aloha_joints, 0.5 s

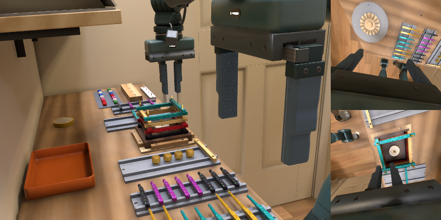R joints 109 52 -117 99 -81 76 -47, 474 -276 116, 0 -1 -100, 100 1 0, 22. L joints 111 36 -110 81 -72 86 -138, 532 207 202, 0 0 -100, 0 -100 0, 110. Torso joints 367. Base. Camera 695 470 322, -25 -91 -32, -96 28 -6
[1.944, 0.620, -1.919, 1.422, -1.255, 1.497, -2.404, 1.00, 1.897, 0.904, -2.049, 1.732, -1.411, 1.330, -0.824, 0.20, 0.367, 0.000, 0.000, 0.000]

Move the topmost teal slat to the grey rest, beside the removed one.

[1.944, 0.621, -1.919, 1.423, -1.255, 1.497, -2.403, 1.00, 1.826, 0.884, -2.065, 1.761, -1.464, 1.255, -0.764, 0.20, 0.367, 0.000, 0.000, 0.000]
